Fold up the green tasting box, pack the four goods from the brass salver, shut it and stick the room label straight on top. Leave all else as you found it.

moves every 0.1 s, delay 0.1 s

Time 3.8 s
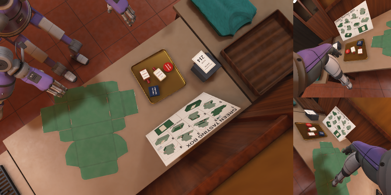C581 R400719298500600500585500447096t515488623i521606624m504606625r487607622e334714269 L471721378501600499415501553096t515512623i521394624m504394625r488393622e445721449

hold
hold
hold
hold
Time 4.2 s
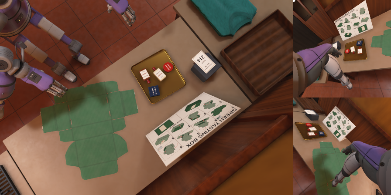C581 R400719298500600500585500447096t515488623i521606624m504606625r487607622e335715269 L471721378500600500415500553096t515512623i521394624m504394625r488393622e445721448

B502501495
B507504485
B514508471
B520512457
B526515446
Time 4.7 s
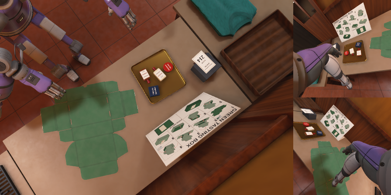C581 R398719295500600500582500443096t515488623i521606624m504606625r487607622e332715269 L473721371500600500418500557096t515512623i521394624m504394625r488393622e450721443

B530517437
B533518431
B535519426
B536519425
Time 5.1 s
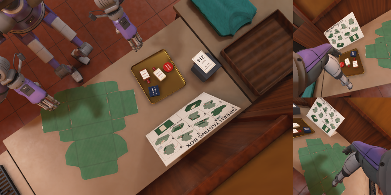C581 R393719283500600500570500429096t515488623i521606624m504606625r487607622e323715269 L481721345500600500429500571096t515512623i521394624m504394625r488393622e471721419

B536519426
B533517431
B529515440
B525513448
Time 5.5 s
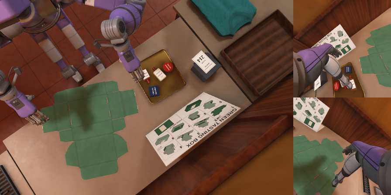C581 R385719270500600500553500415096t515488623i521606624m504606625r487607622e313715271 L483722311499600500446500584096t515512623i521394624m504394625r488393622e489721386

B519511460
B512508472
B505503487
hold
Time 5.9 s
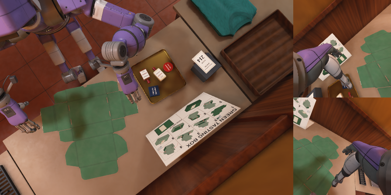C581 R378720263500600500542500409096t515488623i521606624m504606625r487607622e307715274 L481722291499600500457500591096t515512623i521394624m504394625r488393622e496721365

hold
hold
hold
hold
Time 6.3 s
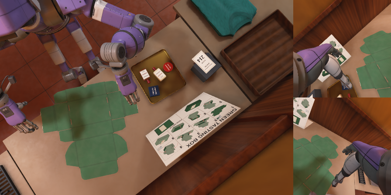C581 R377719263500600500542500409096t515488623i521606624m504606625r487607622e306715274 L480721291500600500458500591096t515512623i521394624m504394625r488393622e496721364

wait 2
Li499500500m500510500r500504501
Li497500500m500534493r500524499
Li495500500m501554471r501557481
Lm502547457r502558455
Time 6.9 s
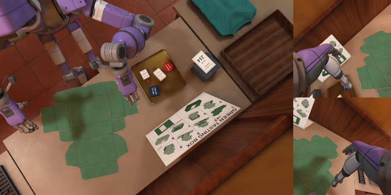C581 R377719263500600500542500409096t515488623i521606624m504606625r487607622e306715274 L480721290500600500458500591090t515512623i519394624m504420621r487412622e496721364

Li497500500m502524463r503535451
hold
Lm500502493
Lm500501495r500500495
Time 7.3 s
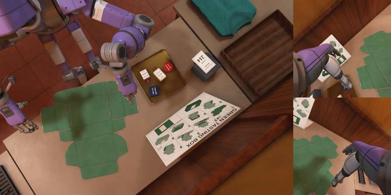C581 R377719263500600500542500409096t515488623i521606624m504606625r487607622e306715274 L480721290500600500458500591072t515512623i515395624m506456579r490460571e496721364

R501506497501498500500 L498504500500502500500r500499496
R506523489504491499500e486509508 L492518500499509500500m500500498e504503518
R510539481506485498500e481517513 L486531501497515500500r500500499e505507529
R512546478506483497500 L484536502497518500500e502514529
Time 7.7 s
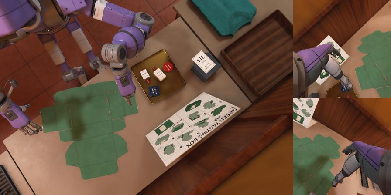C581 R378726260500600504549503413096t515488623i521606624m504606625r487607622e304717275 L478726290500600499466501594072t515512623i515395624m506457574r490459566e497721367

R513549477505482497500 L484538502497519500500e497521524
R512548478502482497500 L484536501497518501500
R512547479499482496500 L484536502497518501500
R512546480496482495500 L484537503497518500500
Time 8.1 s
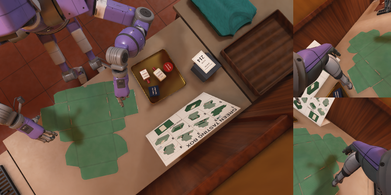C581 R384746251502599510571506429096t515488623i521606624m504606625r487607622e299726280 L470742291499600495493505600072t515512623i515395624m506457574r490460566e497729378

R511545481493483495500 L484537503497518500500
R510544482491484494500 L483537502497518500500
R509543484490485494500 L484537502497518501500
R508544487491487495500 L484537503497518501500
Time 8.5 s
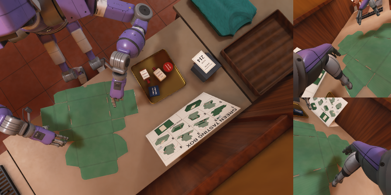C581 R388765243508600502586494449096t515488623i521606624m504606625r487607622e298734284 L463758292497600491520510598072t515512623i515395624m506457574r490460566e495734386

R506544490493490496500 L485538503497518500500
R503543494496494497500 L486542503498516500500
R500538497 L489543502498512500500
R500529500 L494542502499507500500
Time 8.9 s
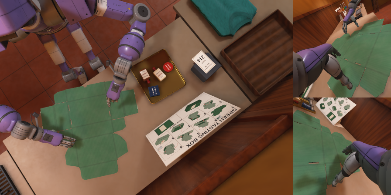C581 R390783239513599495591486461096t515488623i521606624m504606625r487607622e299742288 L457775293494599488543513589072t515512623i515395624m506457574r490460566e492739390

R501517501 L498535501
R500508500 L500526501
L500517500
L500508499
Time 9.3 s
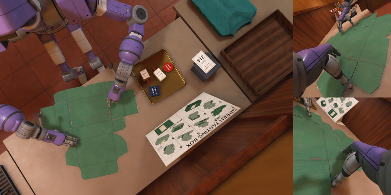C581 R391789239513599494591486461096t515487623i521606624m504606625r487607622e300745290 L456789294493599488546514588072t515512623i515395624m506457574r490460566e489745391

hold
hold
R500505500t500501500 L500503500
R500507500 L500504500
hold
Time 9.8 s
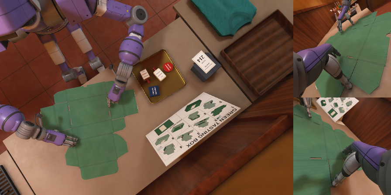C581 R391789238513599495591486461096t515487623i521606624m504606625r487607622e301745290 L456790293494599488546514588073t515513623i515395624m506457574r490460566e488746391

Rt500503501 L501504500t500498501
hold
hold
Rt500504501
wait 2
R499504501 L500501500
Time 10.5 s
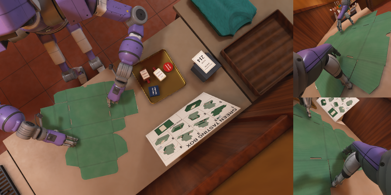C581 R391789238512599495591487461096t515486622i521606624m504606625r487607622e301745289 L456790293494599489546513588072t515512623i515395624m506457574r490460566e488746391

R499500501t500505501 L500499500
R505499494500498498500 L501498498499498501500
R513499485499495498500t501504501 L502498496499495501500
R518500480499493499500 L503499494499493500500
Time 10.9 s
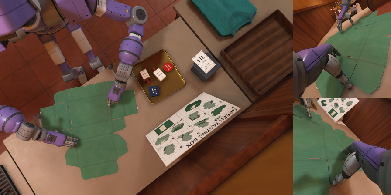C581 R392789237513599495592487463096t515490623i521606624m504606625r487607622e302745289 L456789293494599488544513589071t515512623i515395624m506457574r490460566e489746391

R519500478500492500500 L502500494499492500500t501500500
R519500479500492500500 L502500494500493500500t500501500
R519500480499492499500 L502500494500493500500
R519500479499493499500 L503500494500492500500
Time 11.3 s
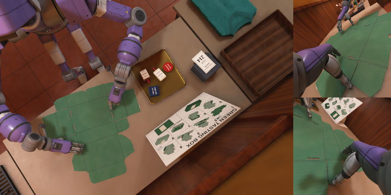C581 R400789228513599497596487474096t516490623i521606624m504606625r487607622e314745283 L457789290495599487535514593072t515513623i515395624m506457574r490460566e487747390

R518500479500493500500 L502500495500492500500
R513500485500495500500t499502500 L502500496499495500500t500499500
R506500493t499502500
L500500500
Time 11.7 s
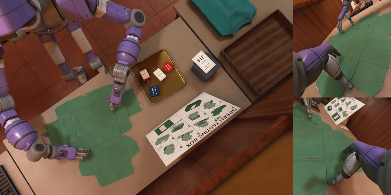C581 R407789221513599498597486482096t516490623i521606624m504606625r487607622e327742278 L458789288496599486526514596072t515513623i515395624m506457574r490460566e486750390

hold
Rt499501500
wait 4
Rt499501501
Rt499501500
Rt499501500
hold
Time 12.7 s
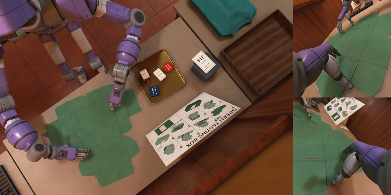C581 R406789221513599498597486482096t515491623i521606624m504606625r487607622e328742278 L458789289496599486526514595072t515512623i515395624m506457574r490460566e486750390

R500495500t499501501 L500496500t500489502i500509501
R499482499t499502501e494491495 L500488501t500484502i500515502
R502475505500499500500t500497500 L502481500501501500500t500484497i500515496
R507480520500497502500t500496499 L504478497501502500500t500488492i500512490
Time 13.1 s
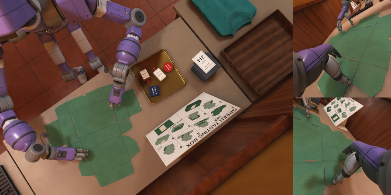C581 R406784220514599498597486482096t515493624i521606624m504606625r487607622e327741278 L458786289496599486526514595053t515500625i515407625m506457574r490460566e486749390

R512489535500496504500 L507483489500505500500t500489484i501512483
R514497543501495506500 L512494480500509500500t500491486i500505490
R515503546501494506500 L514502473501511500500t500496491i500503493
R515506545501495505500 L515505471501511499500t500498499i500501500
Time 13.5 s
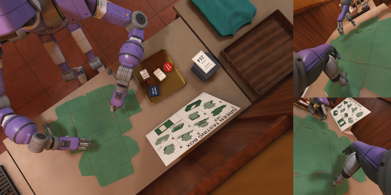C581 R411780236507600499599493488096t514488623i521606624m504606625r487607622e323740278 L462781283495599487535513593032t516485609i516421610m506457574r490460566e488746384

R514510542501495504500 L515505471500512499500t500493499i501508498m500500498r500500498
R511517533501496504500 L515506473500511500500t500499500i500501500m500500499r499500500
R508521523501497503500 L516506472501511499500t501495498i501504498m500500498r500500498
R503518510 L516506472501511499500t501503499i500497499m500500501r500500501
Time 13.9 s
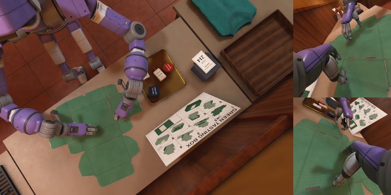C581 R417786252500600500600500495096t515488623i521606624m504606625r487607622e324743280 L469783270493599490551512585026t516481607i516425608m506457573r490460565e486746369

R500514501 L515506473500511499500t500502500
R500513500 L515507473500511499500
R500510500 L514510475500510499500
R499509500 L512516480501508499500t500501500
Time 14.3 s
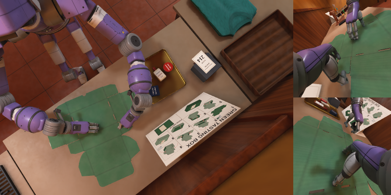C581 R417790254501600500600499495096t515488623i521606624m504605625r487607622e325746281 L475786258492599491565511575028t516483607i516423607m506457574r490460566e481743352

L509517486501506499500
Rt501499500m500502501 L505510493
Rm499502501
hold
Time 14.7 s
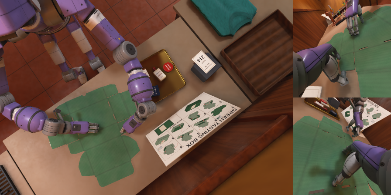C581 R417791253502600499600497496096t515488623i521606624m504605625r487607622e325747282 L477791254492599493570510570029t516484607i516423607m506457574r490460566e476739340

Rm499503501
L501501500
Rt501500500m499504501
Rm499504501 L501501500
hold
Rt501500499 L501501499
Rm499505501 L501501499
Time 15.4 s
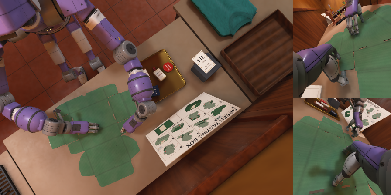C581 R417790253503600499600497496096t515488623i521606624m504605625r487607622e324747282 L478791254493599493570510571029t516484607i516423607m506457574r490460566e476739340

hold
Rt501502500m499505500
Rt500500501
Rm499506500
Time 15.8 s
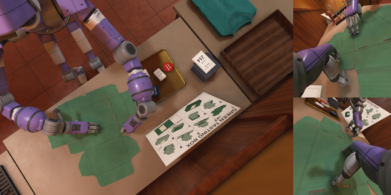C581 R417790253503600499600497496096t516489622i521606624m504605626r487607622e324747282 L478791254493599493570510571029t516484607i516423607m506457574r490460566e476739340

Rt499499501m499506500
hold
L500502499
R499510500m499506499 L499508499
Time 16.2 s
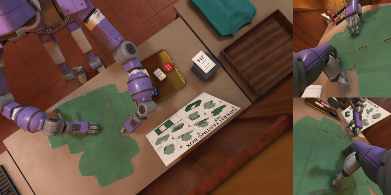C581 R417790254503600499600497496096t516489623i521606624m504606626r487607622e324747282 L478791254493599493570510571029t516484607i516423607m506457574r490460566e476739340

L497514498
L495512496
R500510500t499499499m499505500 L494505496
L494502497
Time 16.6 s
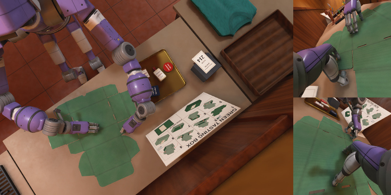C581 R417791254503600499600497495096t515488623i521606624m504608625r487607622e325747282 L477795253493599493570510571029t516484607i516423607m506457574r490460566e474740339

Rm499502501 L494502497
hold
Rt500501501m500500501 L497502498
Rt501502501m500499501 L497499498t501498499
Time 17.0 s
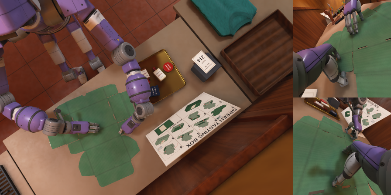C581 R418791254503600499600497495096t515487622i521606624m503610625r487607622e325747282 L475794253493600493570510571030t515485607i516423607m506457574r490460566e474740339

Rt500503501m500498501 L496495497
Rt500504501m500498501 L495490497
Rm500497501 L494485496t502497498
Rt500505501m500497502 L491483495
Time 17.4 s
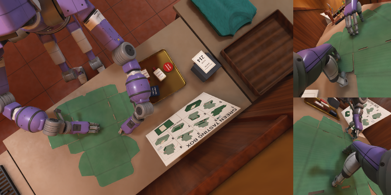C581 R418791253503600499600497495096t515487622i521606624m504610624r487607622e325747282 L475792253493600493570510571031t514485608i516423607m506457574r490460566e474740339

Rt500506502m500496502 L488482494t503497498
Rt500507502m501496502 L487484494t503497498
Rt500507502m501495502 L487488494
Rt500508502 L490495495t504497498
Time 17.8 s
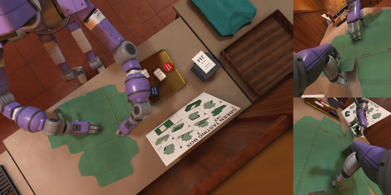C581 R418791253503600499600497495096t515487623i521606624m503609625r487607622e325747282 L472785251494600493570510571030t515484607i516423607m506457574r490460566e476739340

Rm501494502 L495501497
Rm501493502 L506504503499500502500t503498499
L516506507497500503500
Rt500506501m501492502 L519512507496500504500t501501500
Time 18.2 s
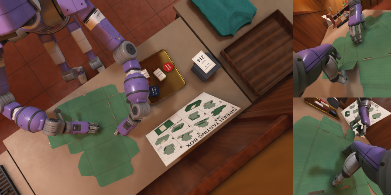C581 R417791253502600499600497495096t516488623i521606624m504610625r487607622e325747282 L471783251493599493570511570026t517481606i516423607m506457574r490460566e476738340

Rm501491502 L513519505495500505500t498502501
Rt499505500m501491502 L506524502495500505500t498503501
Rt499504500m501490502 L502524500495500505500
R498510501 L500515500497500503500t499501500
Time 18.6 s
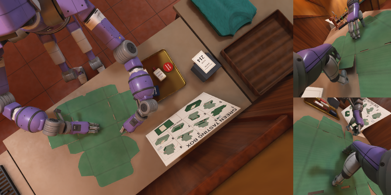C581 R418791253502600499600498495096t516489623i521606624m504609625r487607622e325747281 L477790253486598486569520569028t517483606i516423607m506457574r490460566e475741342

Rm501489503 L501506500
Rt499504501
Rm501489502
Rm501488502
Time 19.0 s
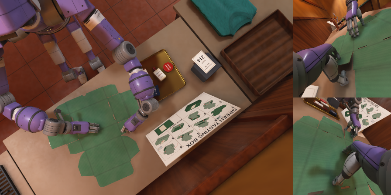C581 R418791253502600499600497495096t515489622i521606624m504608625r487607622e325747281 L477793254483597483569524569029t516483607i516423607m506457574r490460566e474742341

hold
Rm501488502 L500500499
L500500498
hold
Rm501487502
hold
Rt500504501
Rm501486502
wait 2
Rt500504501m501486502
hold
Rm501485502
Rt499503501
L496501498
